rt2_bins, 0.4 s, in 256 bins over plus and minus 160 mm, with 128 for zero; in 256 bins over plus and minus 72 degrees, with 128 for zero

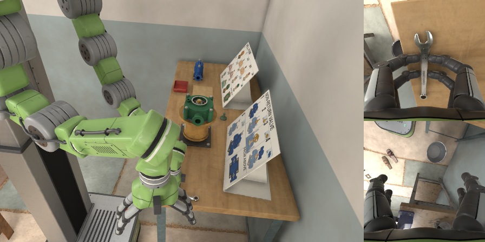R 444 -361 307, 0 -1 -100, 96 28 0, 126, tips 18 -82 142, 18 82 142, -18 82 142, -18 -82 142. L 448 -81 -3, 0 0 -100, 8 100 0, 13, tips 19 14 130, 18 -15 130, -18 -15 130, -18 15 130. Base. Camera 511 -654 836, -6 78 -62, 99 11 5

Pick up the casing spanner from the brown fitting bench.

0 128 128 128 128 128 128 0 128 128 128 128 128 128 128 128 128 128 128 128 128 128 128 128 128 128 255 128 127 126 128 132 126 128 132 126 128 123 126 128 128 128
